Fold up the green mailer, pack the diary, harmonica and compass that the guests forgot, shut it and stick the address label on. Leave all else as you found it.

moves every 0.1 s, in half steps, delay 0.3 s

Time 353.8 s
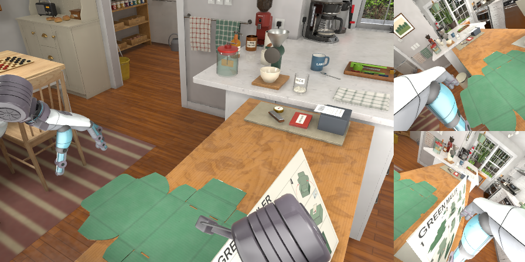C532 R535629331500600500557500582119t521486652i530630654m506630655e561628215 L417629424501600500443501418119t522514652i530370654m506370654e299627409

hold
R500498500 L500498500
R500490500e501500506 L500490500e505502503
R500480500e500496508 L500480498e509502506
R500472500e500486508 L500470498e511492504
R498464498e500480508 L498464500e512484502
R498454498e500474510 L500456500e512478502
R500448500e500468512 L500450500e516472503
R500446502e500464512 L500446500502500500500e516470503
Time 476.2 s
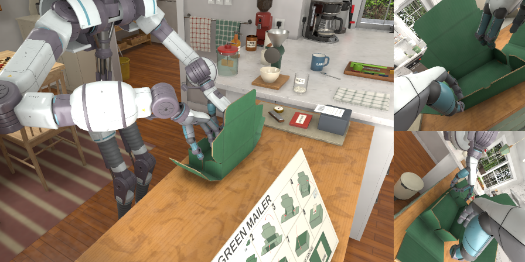C532 R507650465534591477559499581062t521516653i530599654m505600654e365595435 L524666522502600499417502556050t521451653i531434649m506328641e508651646

R434504417533496499500
R439516410533494487500
R445526411533496480500e457502510
R453536421531496478500e474512509
R474564450527496479500
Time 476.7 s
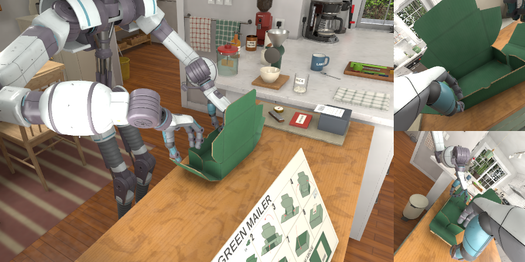C532 R489644450522597504559484579062t521516653i530599654m505600654e354589435 L524666522502600499417502556050t521451653i531434649m506328641e508651646

R497592483524496481500
R518592514522496482500
R530570531520496484500
R537522540511498488500e521552517
R542478545504500493500e509524508
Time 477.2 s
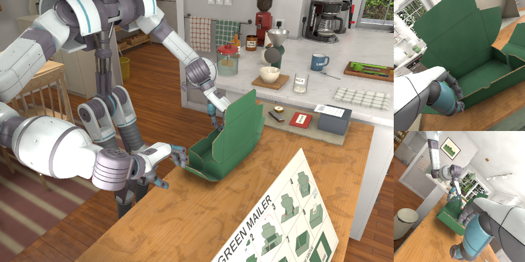C532 R481657435540586531548451573062t521516653i530599654m505600654e350597438 L523666522502600499417502556050t521451653i531434649m506327641e508651646

R543460548499500496500m501499500
R545464550499500496500
R549470549500498492500
R553480548500498488500
R555492548499498485500e527524508
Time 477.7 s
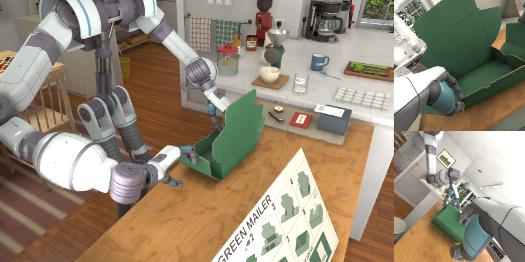C532 R490659446548578540541440568062t521516653i530599654m506600654e355608441 L524666522502600499417502556050t521451653i531434649m506327641e508651646

R557500549495498483500e529528508
R558510545491500482500e530534512
R554524544487500483500e528536514
R542528533476504487500e513516507
R528538524469510494500e494496499
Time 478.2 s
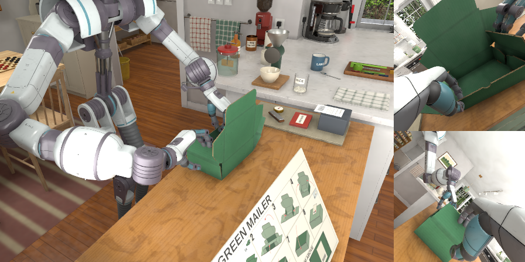C532 R505654460556573539532437570062t521516653i530599654m506599654e362614442 L524666522501600499417502556050t521451653i531434649m506327641e508651646

R514538513464514499500
R505536505467516501500
R500524500479510502500
hold
Ri501499501
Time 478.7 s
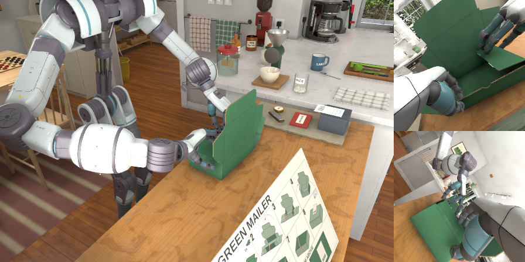C532 R515661467564573522530449580062t521516653i530599654m506599654e364616443 L524666522501600499417502556050t521451653i531434649m506327641e508651646

hold
hold
L507512497
R502504500 L509514494
R502506500i500498499 L509514496
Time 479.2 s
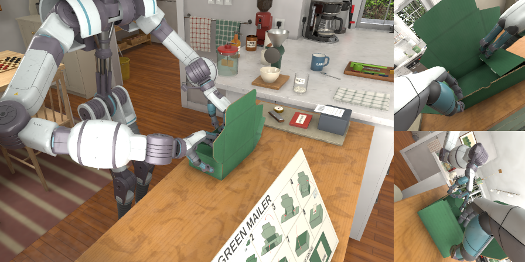C532 R514665467565576509536460584062t521516653i530600655m506599654e363614443 L524666522501600499417502556050t521451653i531434649m506327641e508651646

hold
hold
hold
R508500500493502496500t500502500m499498500
R514500503487504495500t500506500i500500501m499495500
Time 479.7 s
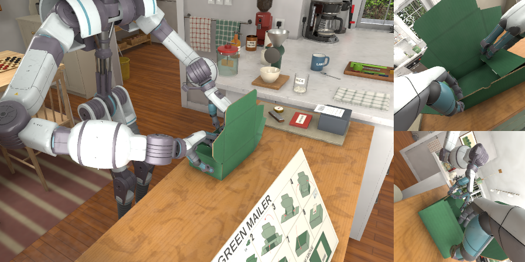C532 R514665468565576509536460584062t521516653i530599654m506599654e363615443 L524666521502600499417502556050t521451653i531434649m507327641e508651645

R510502502485506495500t500509500m500492500
R502506498485506495500t500510500m500490500
R498508498487506493500t500510500i500499499m500489500
R498512500487506493500t500509500i500499499m500495500
R498514500485506493500t500497500i500499500m500495500
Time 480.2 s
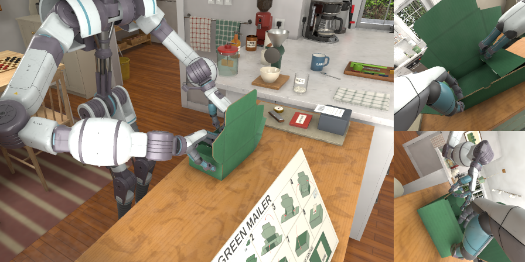C532 R516665468567574501537465586054t521522653i530599655m506594654e362614442 L525666521502600499417502556050t521451653i531434649m507327641e508651645

R498516498485506495500t501502499i500495500m500500499
R498516498487506495500
R498514498487506493500t501505500i500495500m500499500
R498516498485506493500t500503500e493488496
R499516496485506493500t500503500i500497500m500498500e495484493
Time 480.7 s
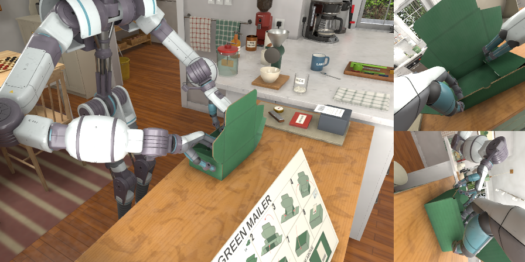C532 R515667467571569488540474588043t521528653i530599655m506583654e358612442 L524666521502600499417502556050t521451653i531434649m507327641e508651645

R499514496487508493500t500505499i500495499m500497499e495484493
R496516497487508495500t500505499i500495499e497484495
R498514498485508493500t500505499i500495500m500497500e499486496
R500512500487506493500t500505499i500495500m500497500e501490496
Rt501505499i500494500m500497500e503496496
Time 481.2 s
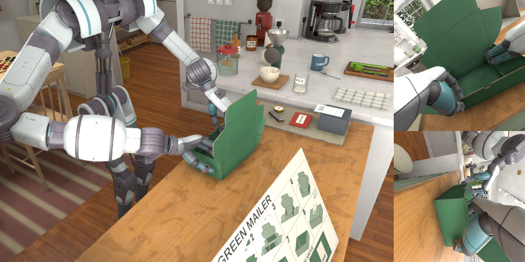C532 R514670466574562475544483588034t522534652i529594654m506582654e356609441 L524666521502600499417502556050t521451653i531434649m507327641e508651645

R502502498t501506499i500494499m500496499
R502502498500500500500t500507499i500494499m500496499
Rt500508498i500494499m500496499
Rt500509498i500494499m500495499 L502502498500500500500
Rt501510498i500494499
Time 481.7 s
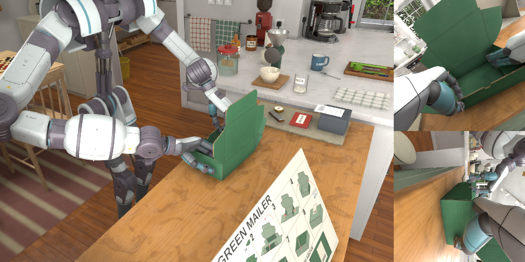C532 R514672466576556467547488587024t522539651i529589654m506578654e356606440 L525666521502600499417502556050t521451653i531434649m507327641e508651645

Rt501511497i500494499m501495499 Lm499506504
Rt501513497i500493499m501494499 Lm500507504
Rt501513496i500492498m500493498 Lm500508505
Rm500493498 Lm500509506
Rt500506499i500498500m500495499 Lm500509506
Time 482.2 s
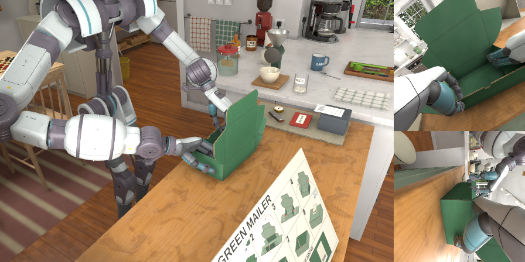C532 R514672466575556466548488587019t522541652i529585654m506576654e356607440 L525666520503600498417503556049t521451653i531434649m506329642e508651645

R497504505t500502500i500501500m500497499 L500510502503500507500m500510506
R496508509t499500500i500502500 L497518505506500511500
R496510507t500499500i500502500m500498499 L497520505508500512500
Lm500512507
Lm499514509
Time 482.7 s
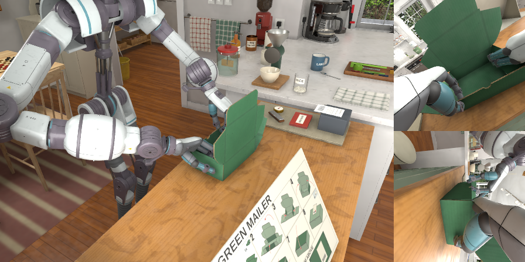C532 R514672466576556466548488587019t522541652i530585654m506576655e356607440 L525666521502600498417503556049t521451653i531434649m506330643e508651645

R500506502t502500500
Rm500499499 Lm500512508
Rm500499500
R498506498t502510498i500495500m501497499
R497508493t503520494i500488498m501493498
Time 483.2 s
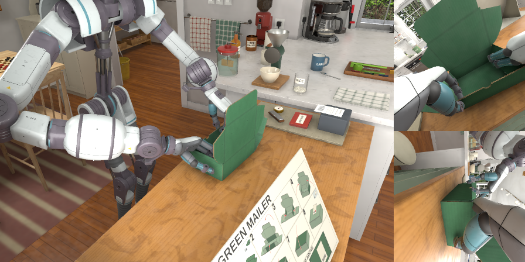C532 R513672467575557467548488587023t521538653i530587654m505576655e356607440 L525666521502600499417502556049t521450653i531434649m507328641e508651645

R496510491t504529489i500482495m501489495
R496510489
R496510491t503526490i500484495m500488495
hold
Rt504522492
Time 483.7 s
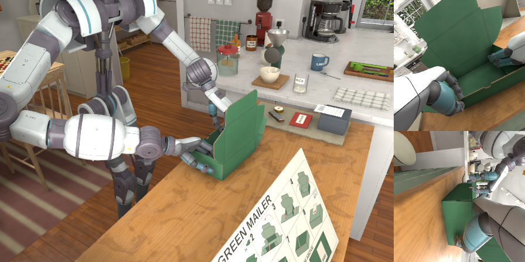C532 R513673466575558467548488587015t521543651i530583654m506576654e356606440 L525666521501600499417502556049t521450653i531433649m507328641e508651645

hold
hold
R501508506
R500516508
R500526512
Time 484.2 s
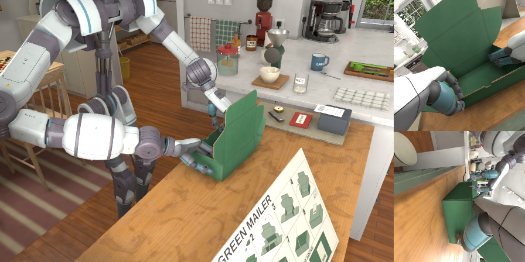C532 R512673464573559466549489586012t521547651i531582653m505577655e356605439 L524666521501600499417502556049t524449653i531432649m507328641e508651645

R501536515
R501546523t502520492i499484496m501486495
R504508493502500500500 L504504491500500500500
R505508495504502499500t502519492m501487495 L507500485
Rt502516493i499486495m501486495 Lt499489496
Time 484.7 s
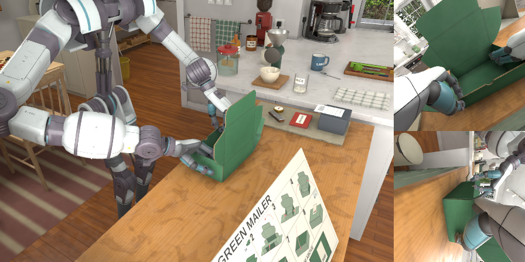C532 R512673462573558464547496588007t522549650i531579653m505575655e357603439 L523667522500600499417501556045t524449653i531431649m507336646e508651645

Rt504519492i499489496 Li499513494
Rm501487495 Lt503486495
Rt504521492m501488495
hold
Lt498513502i500492500
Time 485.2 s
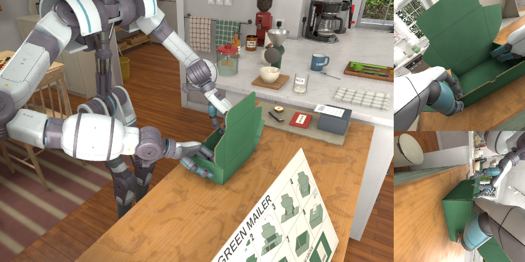C532 R512673459571560464549495587003t521550650i530574652m506573655e356603438 L524667520501600499417502556043t520449652i531432649m507340649e508652644

Lt499515501i500493500
L498504498t501514500i498493499
Lt500515500i499492500
Lt497518500i501491501
Li502489502
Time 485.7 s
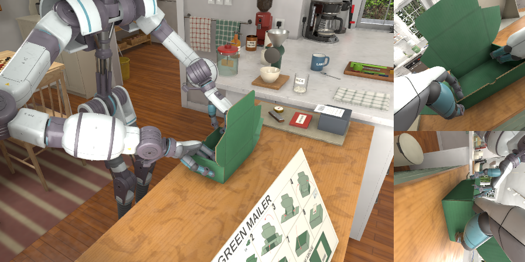C532 R513673460572559464548495588003t521550651i530574652m506573655e357603439 L524666520501600499417502556054t519458654i532428649m507340649e508652645

Lt498507500i502489501
Rt503521491i500491497m500487494 Lt499502500i501492501
hold
Li500498500
hold
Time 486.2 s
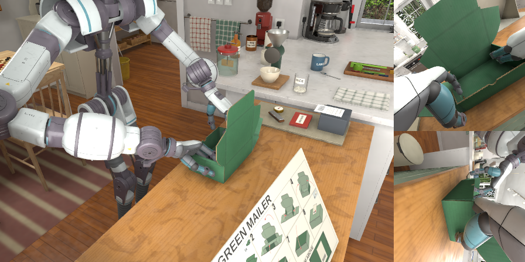C532 R513673460572559464548495588003t521550651i530574652m506573655e357603439 L524666520501600498417502556082t516479653i532413650m507340649e508652645

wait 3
L500502502
hold
Lt500499500i500500501
L500502500t501497500i499502502
Li499501502
L500498500
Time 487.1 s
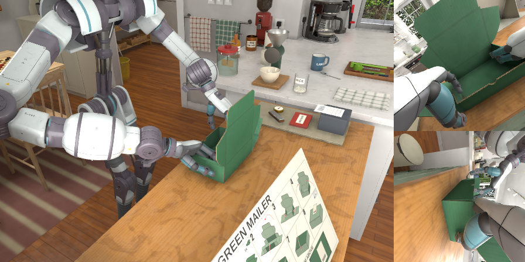C532 R513673461572559465547495588003t521550651i530574652m505573655e357603438 L524667520501600498417502556085t516479653i533409650m507340649e508652645

L500470500
L500438500t500499500i499500501
L500424500t500498500e526472475
L500430500t500497499i499501501
L500456500502500500500i499501501
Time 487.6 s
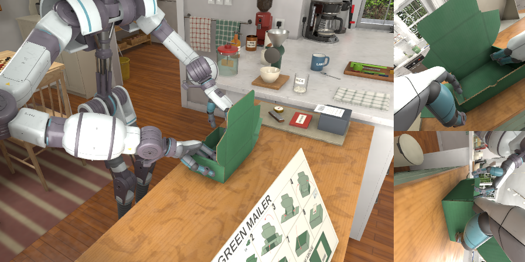C532 R513673461572559465547495588003t521550651i530574652m505573655e357603438 L524664520501600498417502556082t517477653i532409652m507340649e508651644

hold
Lt500499500
Rt502521491i500492497m502486493
hold
R500506502 L500500498
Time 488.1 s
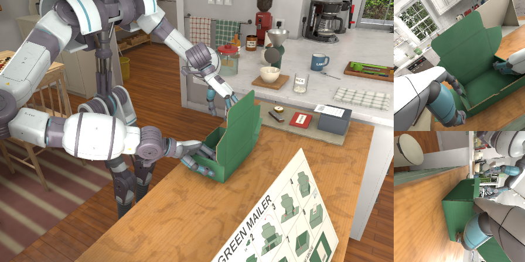C532 R513673461572559465547495588003t521550651i530574652m505573655e357603439 L524650520501600499417501556078t517474653i530410654m507340649e513646639

hold
L502498498
hold
L500500498
hold
hold
